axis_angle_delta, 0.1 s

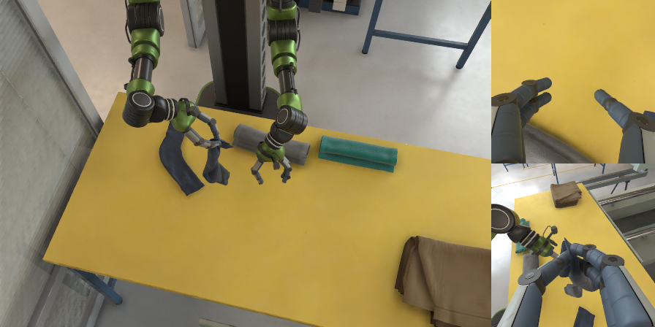R 680 161 1182, 19 78 -60, 97 -24 0, 0, tips 0 -7 147, 12 5 147, -12 5 148. L 635 322 922, 35 14 -93, 38 -93 0, 60, tips 0 39 146, 12 -38 147, -12 -38 147. Base. Camera 1323 444 2328, -45 -14 -88, -24 97 -3

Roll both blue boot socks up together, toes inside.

right position: -0.3 -0.1 -0.7; gripper: 0.0; thumb: 0.0 2.0 -1.0; index: 0.0 -1.4 -0.7; middle: 0.0 -1.7 -0.8
left thumb: 0.0 0.0 0.0; index: 0.0 0.0 0.0; middle: 0.0 0.0 0.0
base: 0.0 0.0 0.0
